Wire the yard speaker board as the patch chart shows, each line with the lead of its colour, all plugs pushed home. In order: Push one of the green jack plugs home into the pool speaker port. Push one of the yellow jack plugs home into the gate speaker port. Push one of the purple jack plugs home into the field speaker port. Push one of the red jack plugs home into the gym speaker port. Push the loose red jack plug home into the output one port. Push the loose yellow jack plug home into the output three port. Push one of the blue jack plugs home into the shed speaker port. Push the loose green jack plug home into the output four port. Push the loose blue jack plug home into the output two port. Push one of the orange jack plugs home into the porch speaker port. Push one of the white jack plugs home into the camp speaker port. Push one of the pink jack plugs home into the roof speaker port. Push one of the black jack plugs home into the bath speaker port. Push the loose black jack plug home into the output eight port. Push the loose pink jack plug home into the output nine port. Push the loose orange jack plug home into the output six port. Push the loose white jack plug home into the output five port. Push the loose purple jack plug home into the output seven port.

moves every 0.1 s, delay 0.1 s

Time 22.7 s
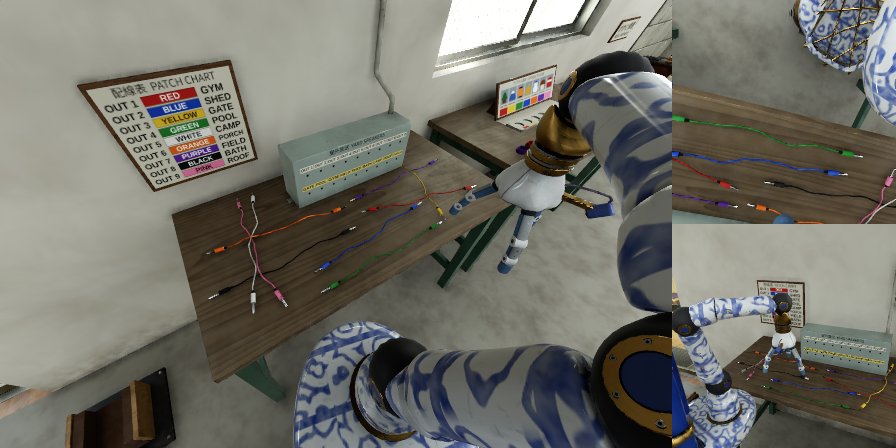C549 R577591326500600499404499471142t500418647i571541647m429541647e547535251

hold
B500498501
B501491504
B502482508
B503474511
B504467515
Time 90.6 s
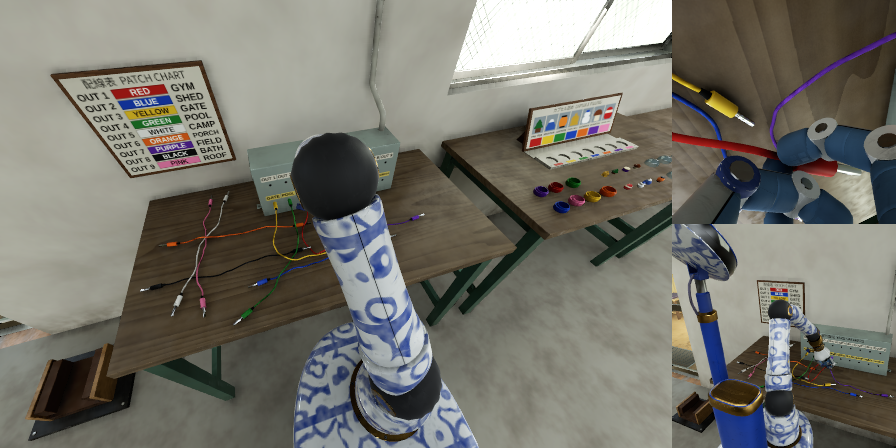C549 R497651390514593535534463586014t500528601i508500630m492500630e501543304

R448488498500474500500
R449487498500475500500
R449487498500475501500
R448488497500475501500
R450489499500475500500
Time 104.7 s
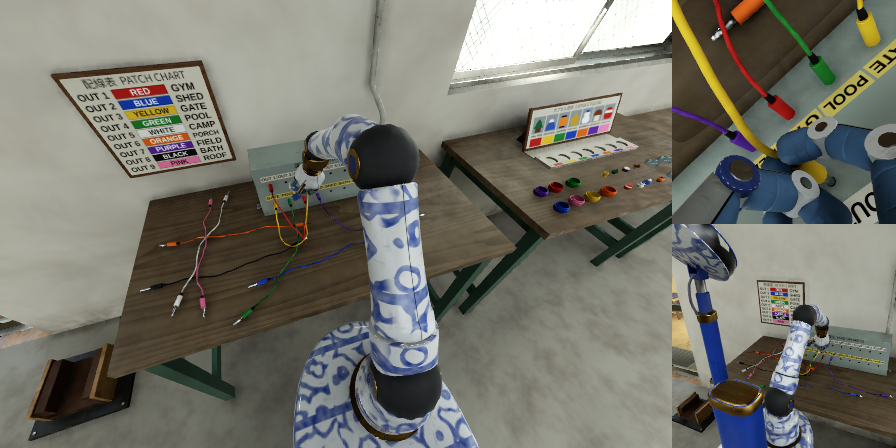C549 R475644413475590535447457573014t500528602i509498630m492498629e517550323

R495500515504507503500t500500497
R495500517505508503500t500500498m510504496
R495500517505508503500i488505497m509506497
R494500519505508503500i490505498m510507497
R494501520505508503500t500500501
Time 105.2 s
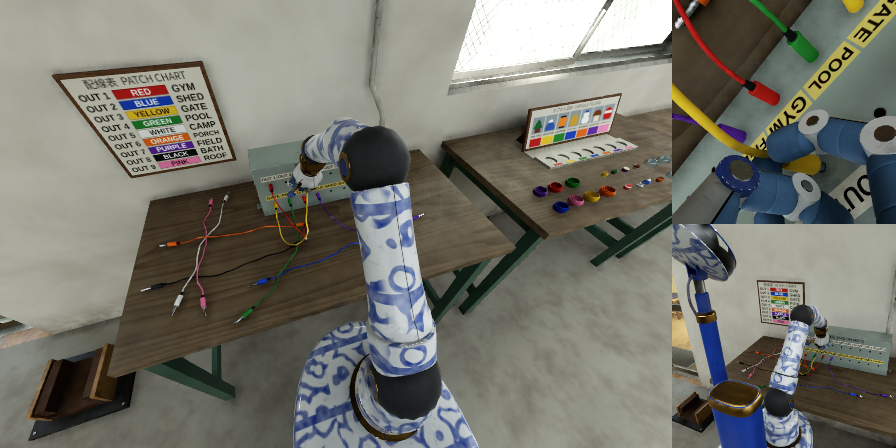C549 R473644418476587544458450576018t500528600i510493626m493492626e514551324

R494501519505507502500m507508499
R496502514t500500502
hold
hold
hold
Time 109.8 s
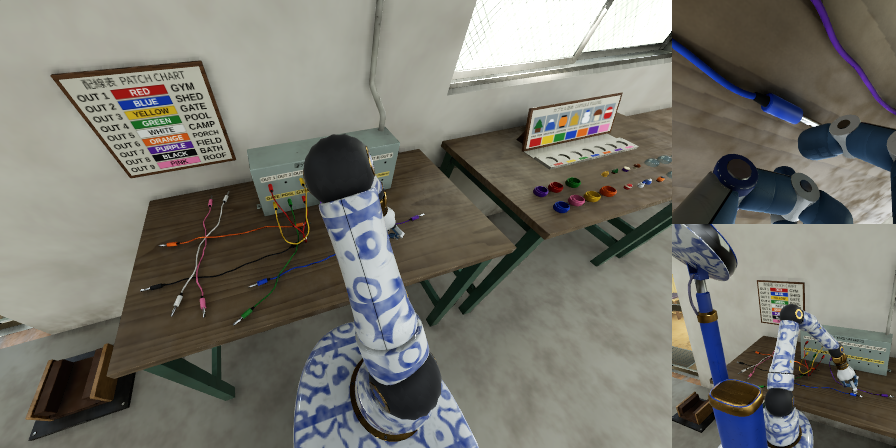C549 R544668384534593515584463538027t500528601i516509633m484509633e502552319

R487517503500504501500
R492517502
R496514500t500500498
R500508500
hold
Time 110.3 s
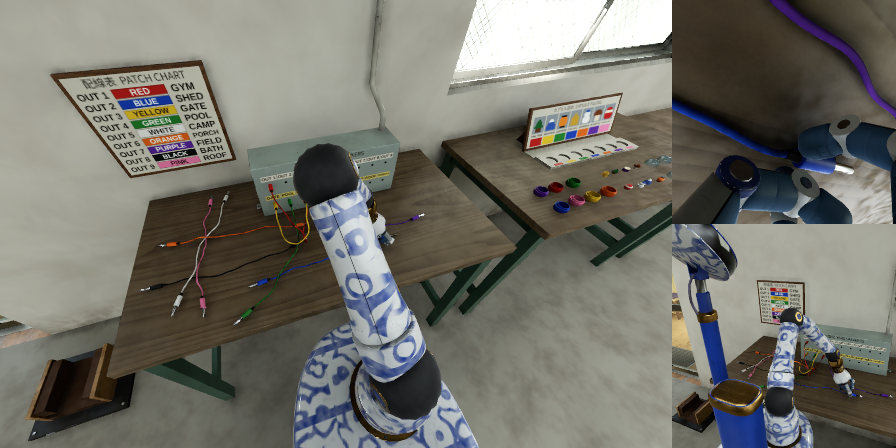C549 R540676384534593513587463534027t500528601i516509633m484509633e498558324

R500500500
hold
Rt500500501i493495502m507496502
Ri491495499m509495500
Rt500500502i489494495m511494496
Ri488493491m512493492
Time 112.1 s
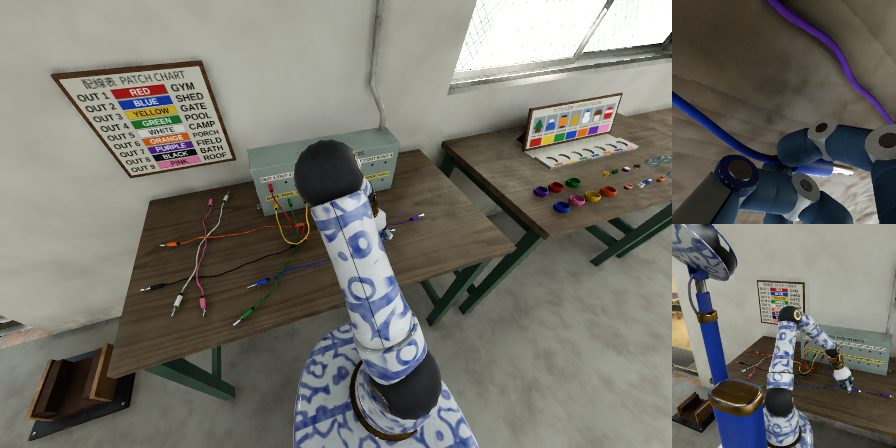C549 R538667385533593516584463541014t500528600i508500629m492500630e500551318

R480486512500475499500
R480491512500474499500
R479493512500474499500
R479494513501473499500
R480495512501473500500
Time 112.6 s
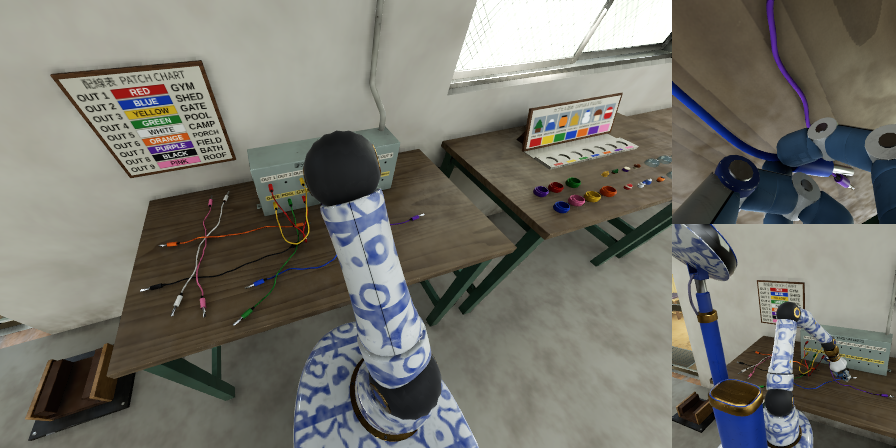C549 R527661392524593529556462574014t500528600i508500629m492500630e505547314

R480496512500473500500
R481498512500472500500
R480500512500472500500
R481503511500472501500
R481507511500472501500
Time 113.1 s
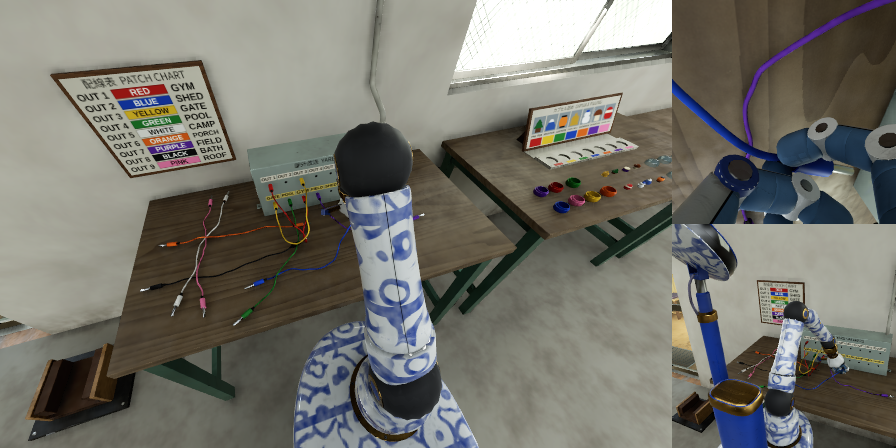C549 R515660399506593537510462592014t500528600i508500629m492500630e516546317

R481509513500472501500
R481511517500474501500
R483510522500479501500
R487508523500487501500
R491505520
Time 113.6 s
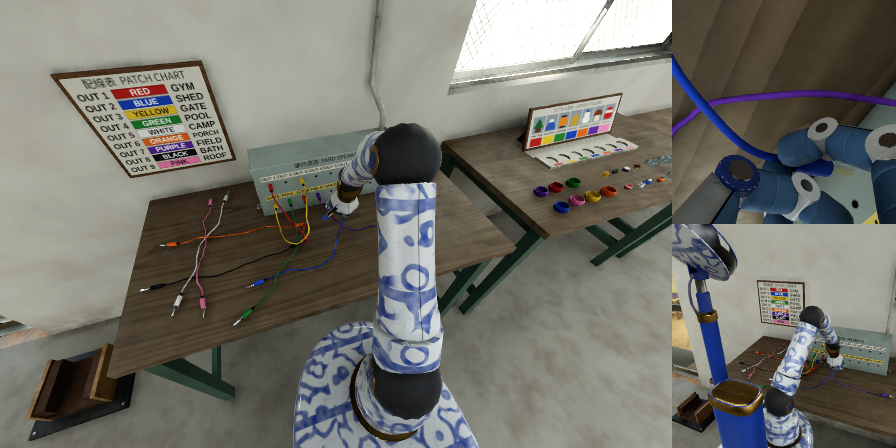C549 R504665408488593535469463588014t500528600i508500629m492500630e527553328

R495502512
hold
hold
hold
R499498504
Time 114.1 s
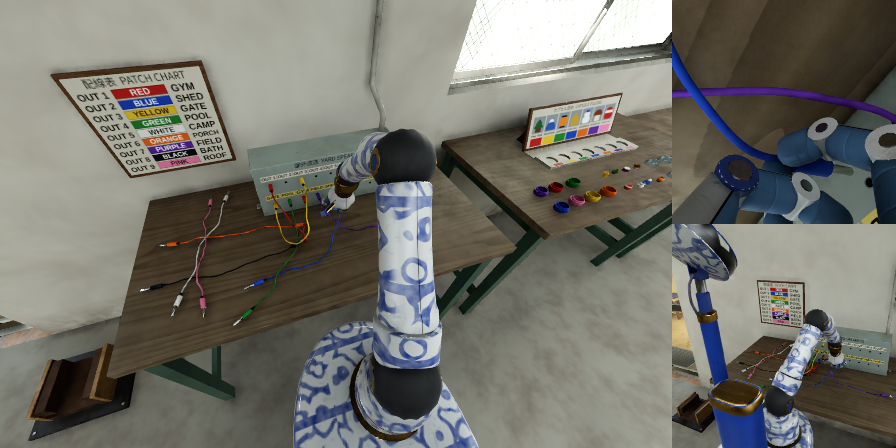C549 R503666413487593535468462587014t500528600i508500629m492500630e527555330

R497495509
R496495510
R497495509500500499500
R499498509
R501502509
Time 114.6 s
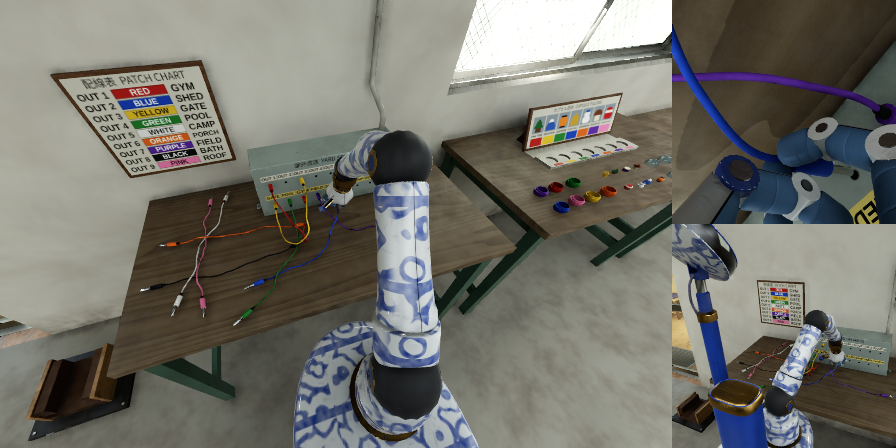C549 R501664417487593535467463587014t500528600i508500629m492500630e525557332

R502503508
R501502507
R499500505
R497499505
hold
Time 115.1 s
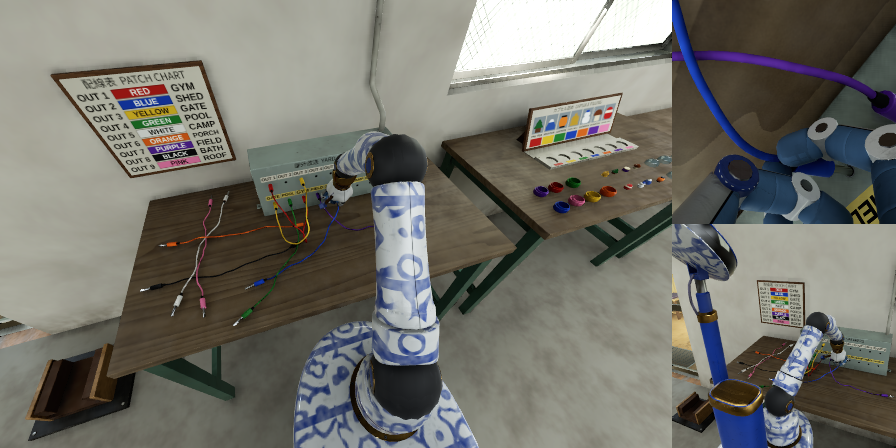C549 R501665421487593535467463587014t500528600i508500629m492500630e525560334

hold
hold
R498499506503500502500
R496500513506500503500
R495500517508500503500
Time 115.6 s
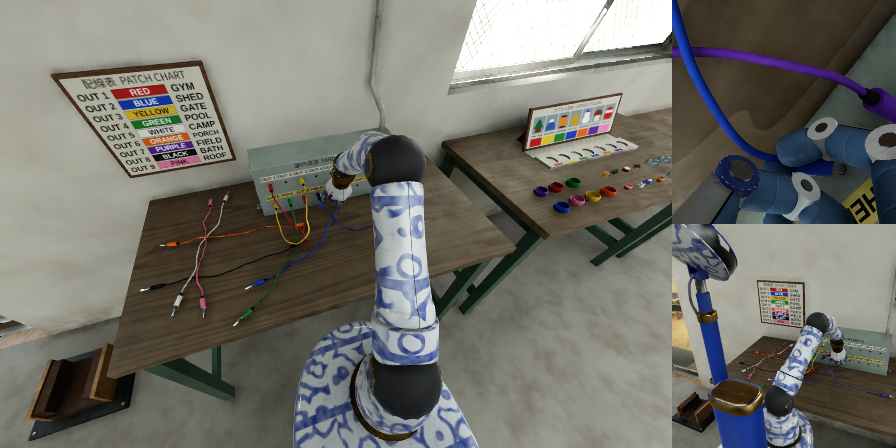C549 R500665423486591538468460586014t500528600i508499629m492500629e525561335

R494500518509500503500
R494500518509500503500
R495500516508500503500
R495500514506500502500t500500502
R496500511t500500499
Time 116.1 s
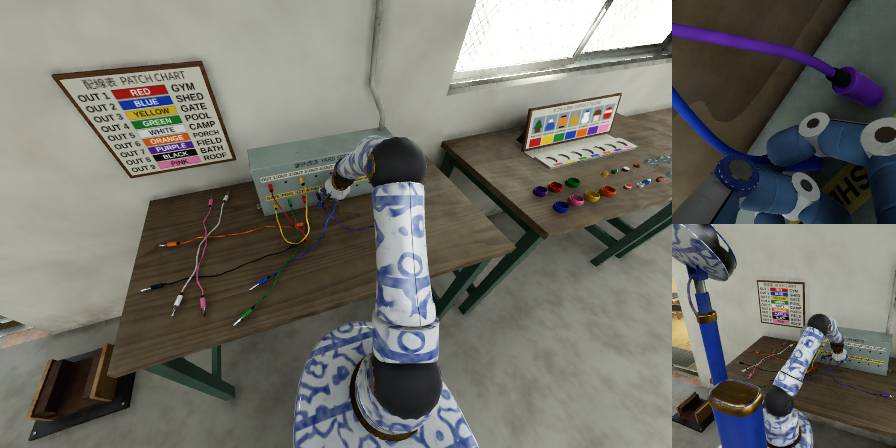C549 R498665430482585550471447579018t500528600i509492624m492492624e526562337

hold
Rt500500499i491505499
Rt500489514i499511509m500511509
R498501505t500462532i505516512m493517512
R499501500t500459530i510522513m487523513
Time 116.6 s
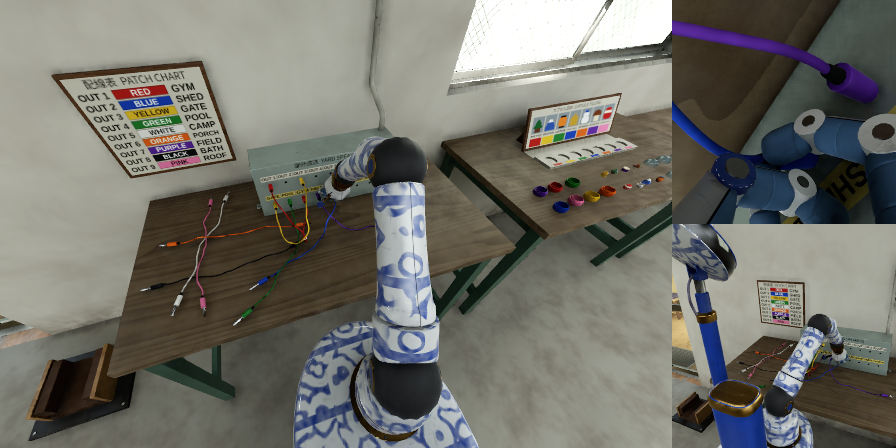C549 R498664430481584552471445578014t500518612i510492626m491491626e526561336

R500502498t500467520i512524510m486526511
R501506495t500471515i508521505m493520504
R502498492t500471513i500504499m500503499
R502485491499499500500t500471513i496496497m504495497
R499469488499497501500t500477509m504493497
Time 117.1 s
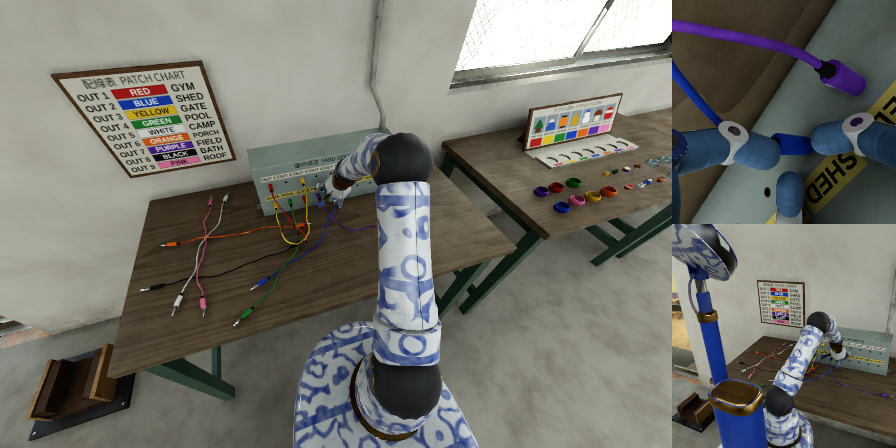C549 R499659426481584551470446578030t500477633i519513635m482513635e528557331

R495457483498494502500t500490503i497496498
R488453476497488504500t500508498
R480456470496482504500t500514496
R475462463496478503500
R471471457496475502500t500507498e522491483
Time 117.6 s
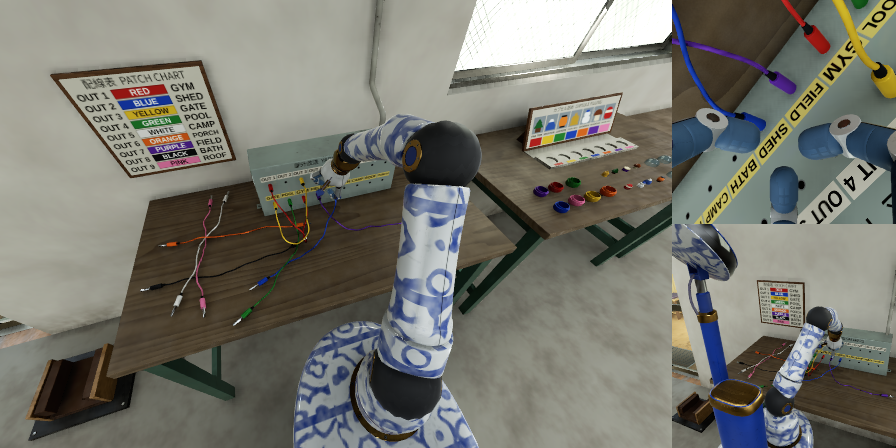C549 R490637412465585540454447572022t500479633i516509633m484509633e538546319

R469481453496472501500e519495488
R469488452496470500500e512497492
R467496450496469499500
R467503449497469498500
R468508450498470497500
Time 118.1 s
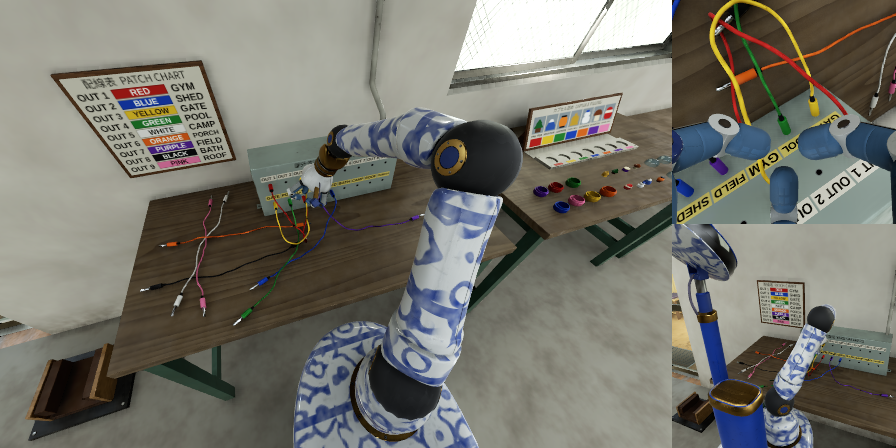C549 R473631385451587512423451540020t500482633i516509633m484509633e543544314

R468512450499470497500
R468515450500469497500
R469518450501470497500
R470520451502471497500
R470521452503471497500
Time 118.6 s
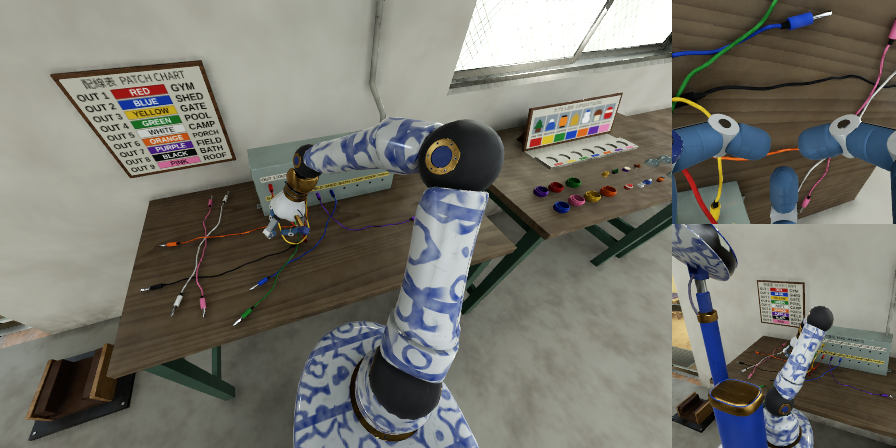C549 R456640357457589488411456491020t500482633i516509633m484509633e539546318

R470522453503472498500
R470523453503472498500
R470522452503472498500
R471523453503473499500
R474526459503476500500
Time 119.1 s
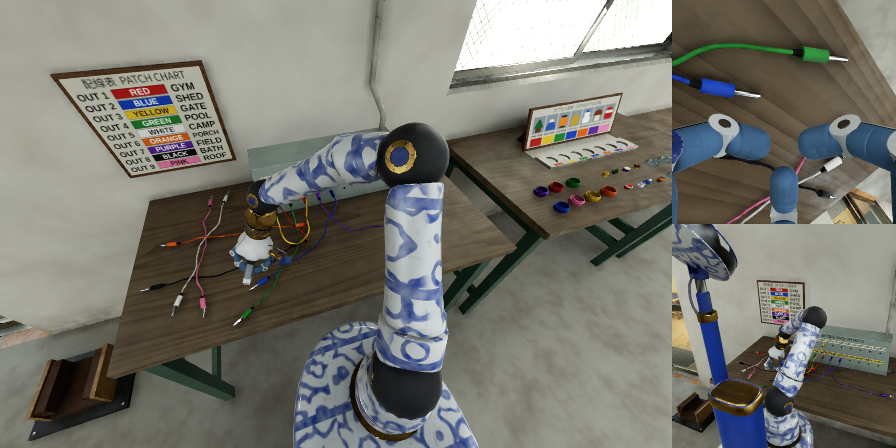C549 R440653330471592474427461443020t500482633i516509633m484509633e524552326

R479529466503480500500
R487528479502488500500
R495524491501495501500
R499513498
R500503500500500500500
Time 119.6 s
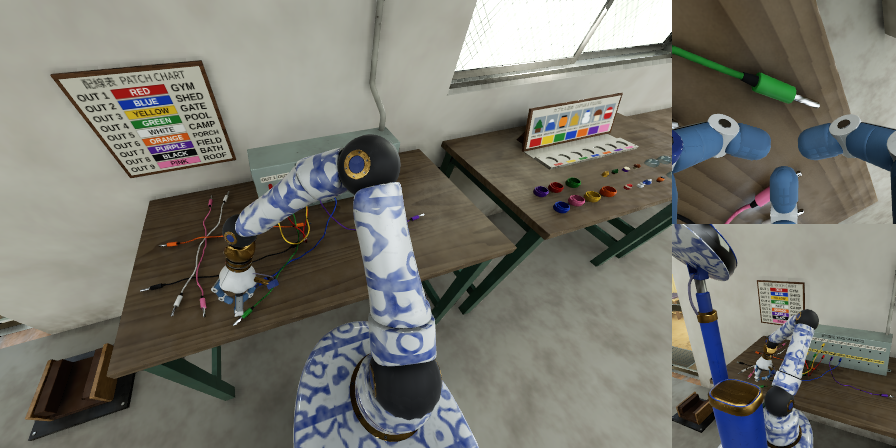C549 R434666320476593471441462429020t500482633i516509633m484509633e514558331

hold
hold
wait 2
Rt500509506
Rt500515500
Rt500520490
